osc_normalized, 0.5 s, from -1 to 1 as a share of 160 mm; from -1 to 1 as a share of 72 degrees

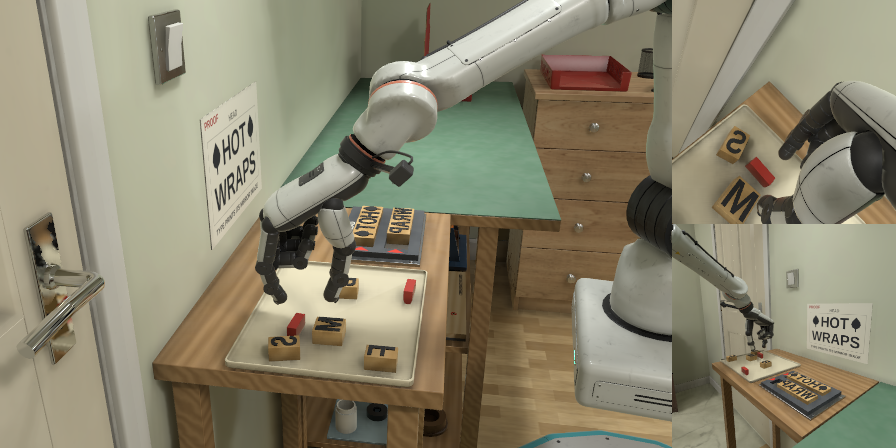R 569 295 871, -1 -2 -100, 94 33 -1, 30, tips 22 31 177, 22 102 178, 9 62 105, -14 57 94, -31 55 85. Base. Camera 286 1058 1320, 27 -88 -39, -96 -29 -1

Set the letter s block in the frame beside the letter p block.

[0.067, 0.371, -0.055, -0.001, 0.002, 0.027, 0.56, 0.000, 0.000, 0.000, 0.000, 0.000, 0.000, 0.000, 0.000, 0.000, 0.000, 0.000, 0.000, 0.000, 0.000, 0.000, 0.000, 0.000, 0.000]
